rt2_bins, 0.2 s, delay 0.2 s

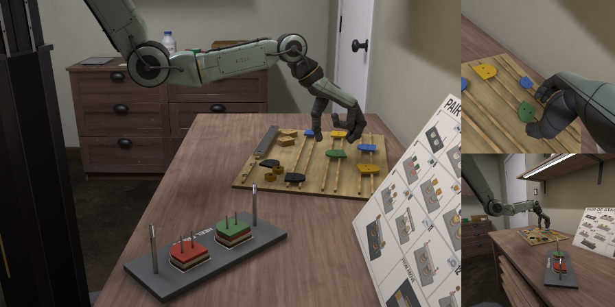R 680 231 74, 0 0 -100, 98 21 0, 61, tips 19 16 149, 31 96 150, 8 97 150, -13 48 80. Base. Camera 737 -925 452, -27 90 -35, 96 28 -2

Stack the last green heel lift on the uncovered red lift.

0 128 129 126 128 128 128 119 128 128 128 128 128 128 128 128 128 128 128 128 128 128 128
